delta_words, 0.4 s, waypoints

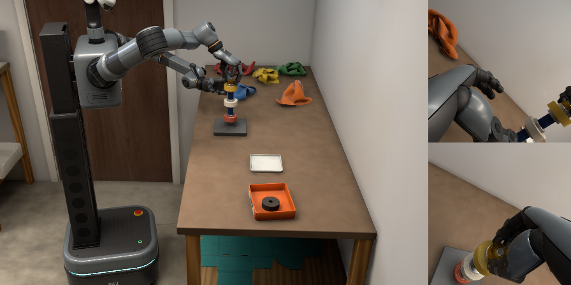R 68 702 1812, 1 100 1, 93 0 -37, 24, tips 17 27 123, 25 67 125, 6 68 124, -14 43 56. L 34 808 1960, 25 0 -97, -97 0 -25, 68, tips 16 -4 123, 27 -89 125, 6 -89 124, -13 -41 66. Camera 934, 0 48 88, 100 0 0

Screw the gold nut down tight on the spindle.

R down 1 near 2 cw 36 tipleft 1 close 15t504524492i499486496m500487495r500500500 L right 0 close 1t500499500i500500500m500499500r500500500
